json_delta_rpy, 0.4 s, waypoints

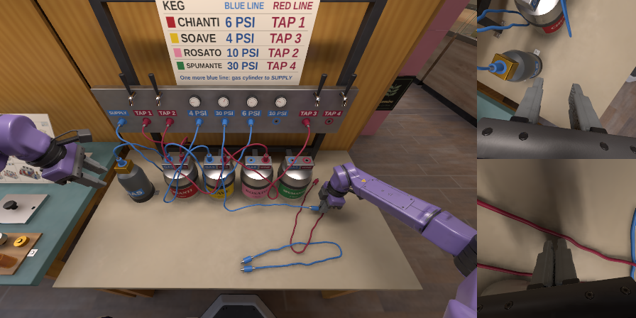R 487 -348 35, -8 6 -100, -100 5 8, 7. L 438 407 312, 22 -21 -95, -94 -32 -15, 38. Base. Head 1 48. Camera 128 1 739, 67 1 -74, 1 -100 0

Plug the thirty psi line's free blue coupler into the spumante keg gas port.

{"right": {"position": {"x": -39.1, "y": 1.8, "z": 21.2}, "rotation": {"roll": 7.7, "pitch": 18.6, "yaw": -7.9}, "grip": 0.00}, "left": {"position": {"x": -23.7, "y": -121.0, "z": -47.8}, "rotation": {"roll": -4.9, "pitch": 2.0, "yaw": -9.3}}}
